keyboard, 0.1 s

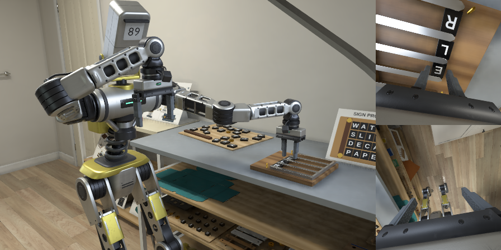R -105 212 945, 0 100 0, -70 0 -71, 110. L 417 470 1303, 0 100 0, -71 0 71, 40. Base. Camera 519, -1 24 97, 100 4 0

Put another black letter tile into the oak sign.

L> a1 r11 w6 q1
